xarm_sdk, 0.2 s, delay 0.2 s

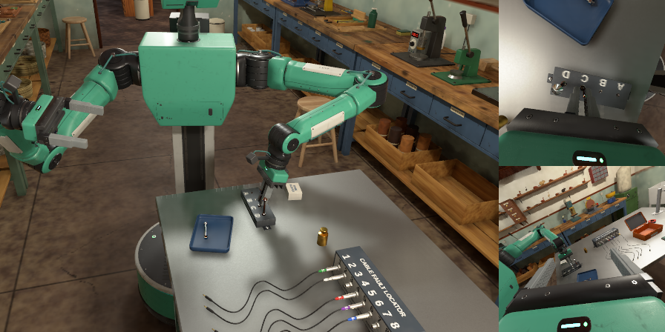R 674 -195 381, 7 98 -17, 97 -10 -20, 110. L 505 226 51, 7 -25 -97, -97 -26 -1, 10. Camera 1544 65 792, -85 9 -51, 9 100 4
right.set_servo_cartesian([674.0, -194.5, 381.2, -129.6, -74.8, 34.5])
right.set_gripper_position(850)
left.set_servo_cartesian([504.9, 226.3, 51.4, -179.6, -15.1, -75.2])
left.set_gripper_position(80)

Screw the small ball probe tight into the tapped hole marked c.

right.set_servo_cartesian([674.5, -194.4, 380.9, -129.7, -74.9, 34.6])
left.set_servo_cartesian([500.2, 221.4, 51.3, -180.0, -15.3, -24.2])
